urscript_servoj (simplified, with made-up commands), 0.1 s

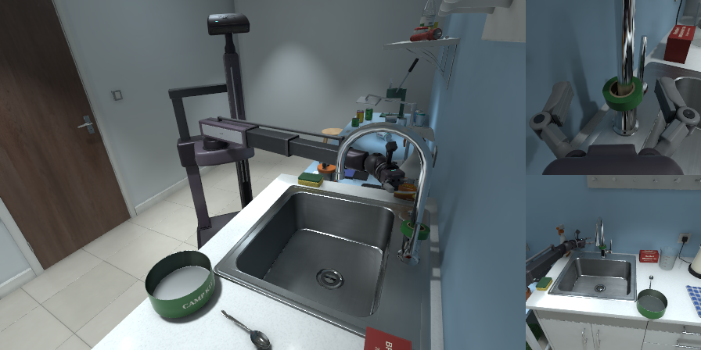R joints -30 235 230 -94 -43 -87, 1060 424 165, 97 -23 5, -23 -97 0, 70. Torso joints 565. Camera 1548 -78 525, -88 20 -43, 26 96 -8
servoj([-0.5198, 0.235, 0.230, -1.6454, -0.7579, -1.5162])
rq_move(1)
set_torso([0.565])

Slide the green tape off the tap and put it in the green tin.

servoj([-0.5188, 0.236, 0.231, -1.6675, -0.7580, -1.5002])
set_torso([0.537])
